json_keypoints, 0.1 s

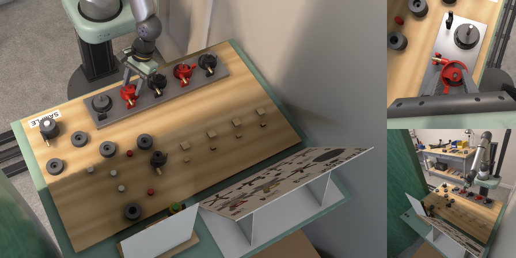R 457 -63 858, 14 -35 -92, -93 -38 1, 43. Camera 1214 -358 1988, -41 30 -86, 49 87 7
{"arm": {"points": [440.6, -20.7, 968.6, 486.3, -51.3, 857.4, 428.3, -75.0, 857.8]}}

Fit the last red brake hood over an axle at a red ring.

{"arm": {"points": [440.5, -20.7, 967.7, 493.7, -48.3, 856.6, 420.9, -78.1, 856.9]}}
